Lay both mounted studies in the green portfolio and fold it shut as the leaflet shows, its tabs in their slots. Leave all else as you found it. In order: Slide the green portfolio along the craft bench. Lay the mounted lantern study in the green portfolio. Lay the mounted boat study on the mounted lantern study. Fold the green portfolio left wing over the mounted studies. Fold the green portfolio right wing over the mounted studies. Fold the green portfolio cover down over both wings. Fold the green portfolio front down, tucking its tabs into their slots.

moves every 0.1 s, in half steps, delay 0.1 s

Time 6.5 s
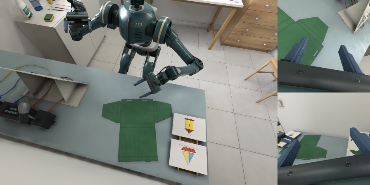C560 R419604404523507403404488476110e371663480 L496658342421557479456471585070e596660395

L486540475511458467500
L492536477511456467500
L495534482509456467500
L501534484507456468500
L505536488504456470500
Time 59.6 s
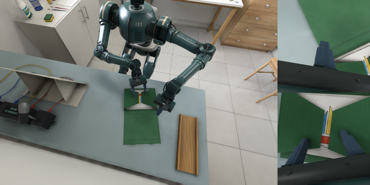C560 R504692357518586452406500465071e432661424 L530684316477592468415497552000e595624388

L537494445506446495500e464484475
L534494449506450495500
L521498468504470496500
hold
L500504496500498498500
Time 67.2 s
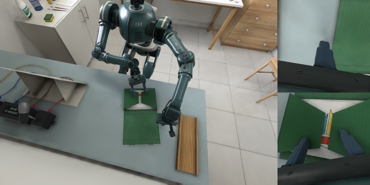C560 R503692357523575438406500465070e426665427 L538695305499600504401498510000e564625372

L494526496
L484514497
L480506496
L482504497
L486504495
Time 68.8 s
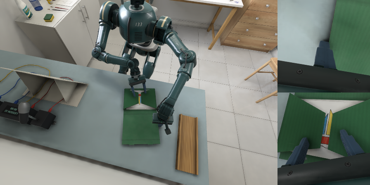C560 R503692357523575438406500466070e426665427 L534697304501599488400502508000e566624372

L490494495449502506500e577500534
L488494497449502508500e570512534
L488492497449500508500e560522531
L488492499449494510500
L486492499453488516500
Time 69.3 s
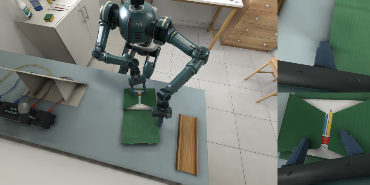C560 R503692357523575438406500466070e426665427 L533695304498583444400502505000e585625381

L488492503467484531500
L488490505482486547500
L488488505494500550500
L487484507500516544500
L487478511503528534500
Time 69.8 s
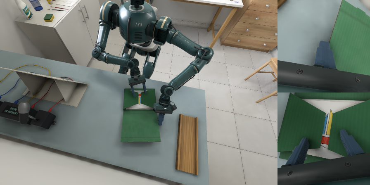C560 R503692357522575438406500466070e426665427 L533693304482566427405470497000e595631388

L487472515502534524500
L486468521500538506500
L488466525499544490500
L490470527494550479500
L490474527490554475500
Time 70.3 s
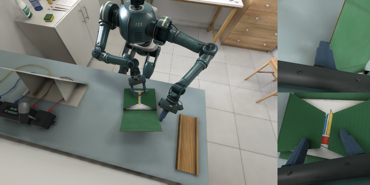C560 R503692357523575438406500466070e426665427 L532684309455565439411464527000e604630396

L494476530486558471500
L495476536480562472500
L497480538476562478500
L495486540475560484500
L495492540479558490500
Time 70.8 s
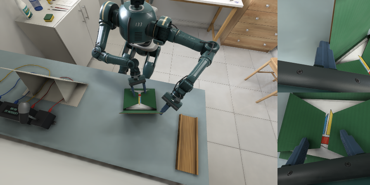C560 R503692357523575438406500466070e426665427 L532677317442567453432492573000e607631401

L492496544482556495515
L495502540498548496500
L497508534521538494530
L496512528537532491500e469478459
Re501516508 L494512524539530489500e460472449
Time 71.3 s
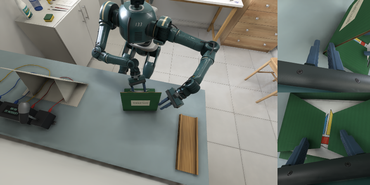C560 R503692357523575438406500466070e426665427 L532675327431569480467495594023e608631403

L495508516529522492500
L496504506514510495500
hold
L498502500502502500500
hold
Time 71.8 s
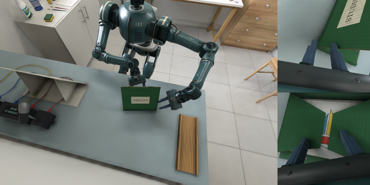C560 R503692357523575438406500466070e427666427 L531676329433575500478480596029e602627395

L498502500502502500516
L490500499
L476496496502500502527
L452488496
L422482498502502504524
L408482499
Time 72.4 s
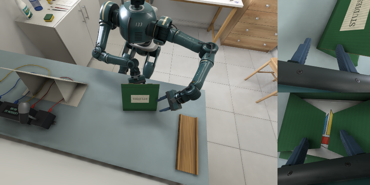C560 R503692356522575438406500466070e426666427 L529675328434575500478480596059e601627393

L412488495502500500522
R498544502504496500500 L416488493
R498544502496496498500 L420490494500500502519e458480471
R498544502488496495500 L444500496
R496544504481496492500 L476510502
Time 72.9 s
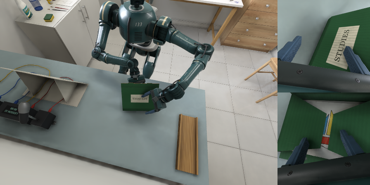C560 R503692357524572435406500465069e425667428 L506671327433575501479480596098e590622384

R496544504481498492500 L495518508502498500500
R498542506486500495500e484526521 L499520512
R505536506490500497500e473454482 L499520512
R496542506494500500500e465390455 L501522514
R486544503e479410466 L501526516
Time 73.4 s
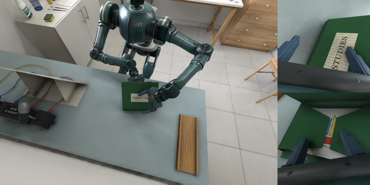C560 R504691358532552421407501463070e418670431 L503673330433574501479479595101e589622384

R486542505507502507500e495460486 L501530518
R492538503e502488494 L501530516
R494530504 L501526512
R493520509 L501520508
R492510523514502505500 L502518504
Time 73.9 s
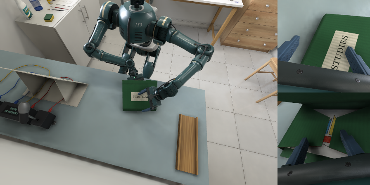C560 R503691359532549419407500463070e414656427 L503678335433574501479479595102e592624386

R492502544521502508500 L502518504
R491492563529502510500 L502522506
R494484574539502513500 L501526510
R496480578549506516516e518442481 L501530512
R498478570553514518500 L501538512
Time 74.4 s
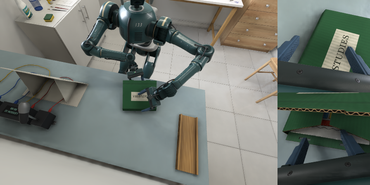C560 R501690371527567430406500465070e413650425 L503682337433574502479479595102e593625386

R499474556555522518525 L501544510
R501472538555528514500 L501546508
R502472520551530510500 L502538506498502500493
R504476502548530508500 L500524506
R505484488540524505500 L500512504
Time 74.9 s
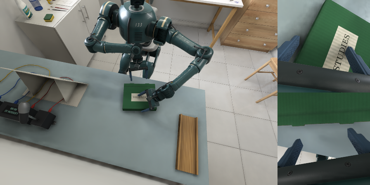C560 R501683384505594467401501485100e425639420 L503691340433574502479479595098e593628386

R504494474526512502500
R505502468514504499500 L500506504500500498500
R502504478
R501502492
hold
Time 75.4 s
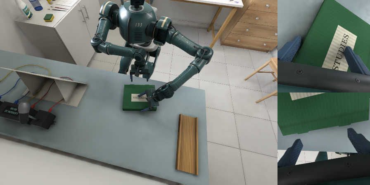C560 R502681379501599489400501496100e435637419 L503692340433574501479480596095e593628386

hold
R500518496500504502500
R501536492500506502500
R500538494500504500500
R500532498
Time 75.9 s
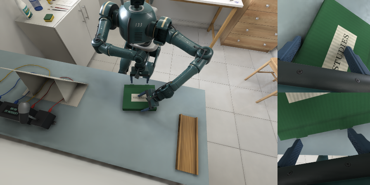C560 R502685378500599488400500499100e436639419 L503692340433574501479480596095e593628386

R500528500
R500528500
R500526500
R500524500
R500526500
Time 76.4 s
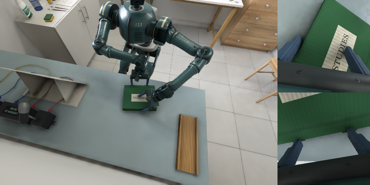C560 R502692378500599488400500499100e435642419 L503692340433574501479480596095e593628386

R500532500
R500536502
R500536504
R500526498 L502500500508500501500
R500516496 L500498500512500501500
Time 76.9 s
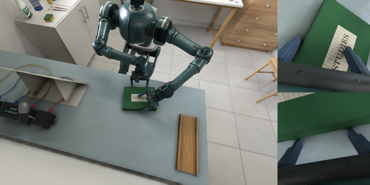C560 R502696378500599487400500499100e435644419 L503692340433574501479480596095e593628386

R499500486 L500498500512500499500
R499490482 L500500502508500499500
R498486478 L498500504
R498486474 L497500508504502500500
R498488472
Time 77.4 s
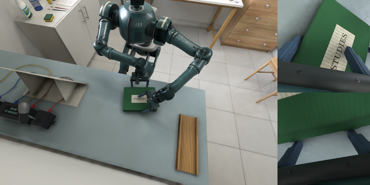C560 R502695375500599490400500498100e437644419 L503692338433574504478475594098e592628385

R498490470
R497492468
R497492466
R499490468
R500490472
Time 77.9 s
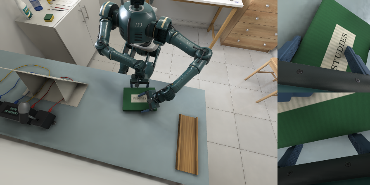C560 R502695370500600491400500498100e440643419 L503690338432573506478472594098e592628385

R500490478 L499512512500502498507
L497512516500502496500
hold
hold
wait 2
R497494486 L497516518492502497500
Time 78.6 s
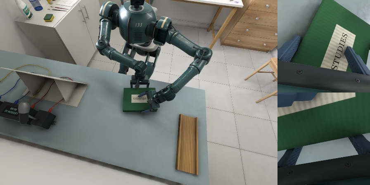C560 R502695369500600491400500498100e441643419 L503690338432573506478473594099e592628385

R499496488 L496520520484502497500e511496509
R499498490 L496524520480502494500e513492511
R499496492 L497522518480502494500
R500494494 L499524516483502493500
R500492494 L499524516485502493500
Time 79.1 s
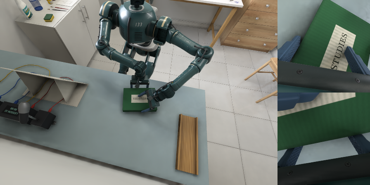C560 R502697370499600490400499498099e441643419 L503691339431572498478482596098e594628387

R500492496
R500492496496504498500
R500492498
R500494500 L499520508500502494500
R500496500 L500518506504502494500
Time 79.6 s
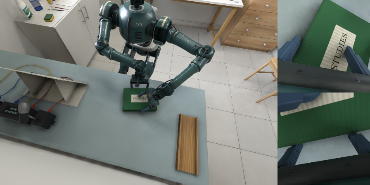C560 R502696371500599489400500499100e439643419 L503691340432573494478488597097e595628388

R500496500 L500516506506502496500
R500498502 L500514506506502498500
R500500504 L500512506506500498500
R500500506 L500512506508500497500
R500500504
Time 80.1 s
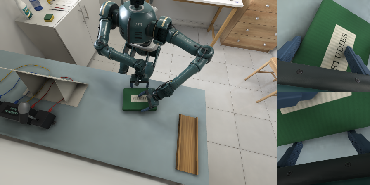C560 R502696372500599488400500500100e438643419 L503692340432573496479485597097e594628387

R500500502 L502510504504502498500
hold
L502508502
hold
R500498502500500500510 L502506502502500498510
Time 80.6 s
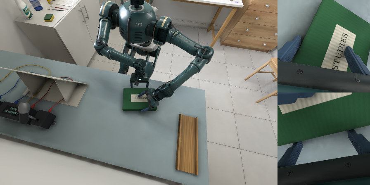C560 R502695373500599488400500500100e438643419 L503692340433574498479483596096e594628387

R499484510 L502492500
R497462518498498500500 L502474496500500498508
R485440515492492499500 L511450491496496498500
R471424506486488499500 L527440492496492496500
R464416499482484497500e445470506 L546436496499484492500
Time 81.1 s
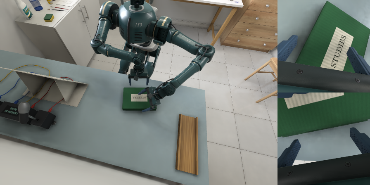C560 R500686376501599484400501496110e434640419 L505685339434575497477483596110e595626388

R462414495482482497500 L562436499499478490500
R462412493480482496500 L570434502497476488500
R466418495482484499500 L572436502497478488500
R478448498488490499500 L572434502497478488500
R494482500 L568440503497478490500
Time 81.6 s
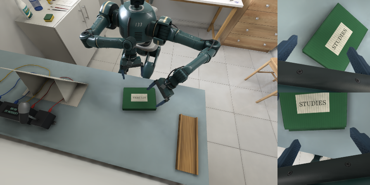C560 R490663375507594468402501480110e420630421 L522668339443581483457489590110e606626399

L544462502498486494500
hold
hold
hold
L500500500
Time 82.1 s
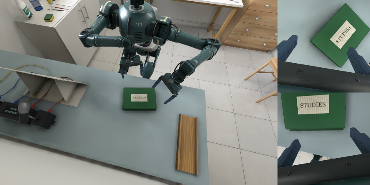C560 R490663375508594467402501480110e418629422 L529661339448583478450491586110e609628404

hold
L500498502
hold
L500498502
hold
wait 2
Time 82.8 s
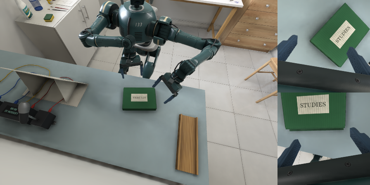C560 R490663375508594467402501480110e418629422 L529661340448583478450491586110e609628404

hold
hold
hold
hold
hold
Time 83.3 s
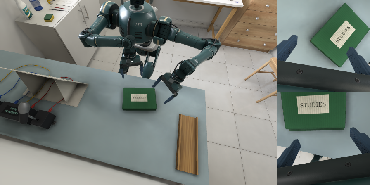C560 R490663375508594467402501480110e418629422 L529661340448583478450491586110e609628404

done
